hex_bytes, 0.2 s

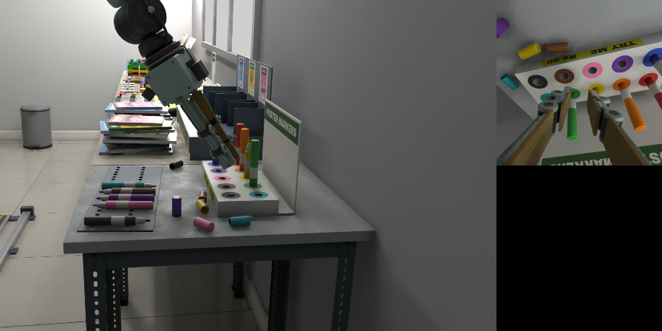R -36 284 1095, 55 83 3, 14 -13 98, 32. Base. Camera 388, 1 27 96, 100 -4 0

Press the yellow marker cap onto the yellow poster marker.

7C67507D38E184B98CD1F800800800
